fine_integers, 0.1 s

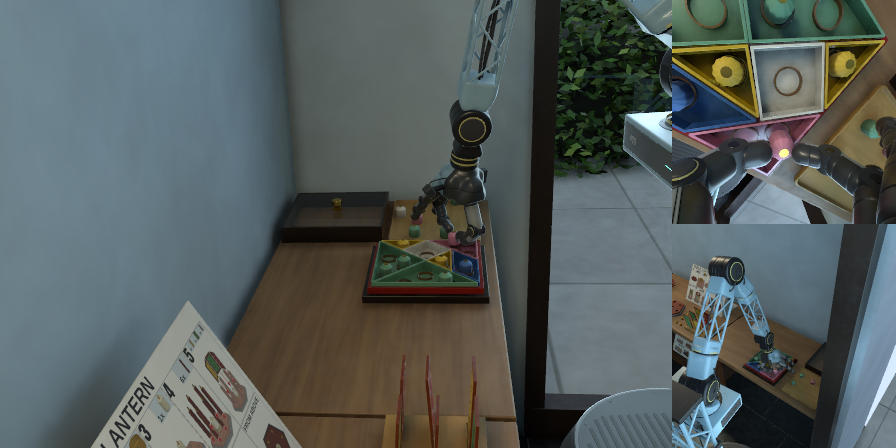R 549 -80 864, 11 -18 -98, 49 -84 21, 19, tips 0 -24 158, 30 106 171, 0 18 161, -30 105 171. Base. Camera 762 1536 1551, 3 -93 -37, -100 0 -6
54893,-8020,86376,28329,7640,809,1861,0,-2398,15787,3034,10567,17056,0,1793,16073,-3034,10545,17085,0,0,0

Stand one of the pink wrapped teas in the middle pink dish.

54859,-8104,85064,28331,7638,806,355,0,-2083,15608,3034,10574,17049,0,1219,15783,-3034,10613,17098,8,-1,0
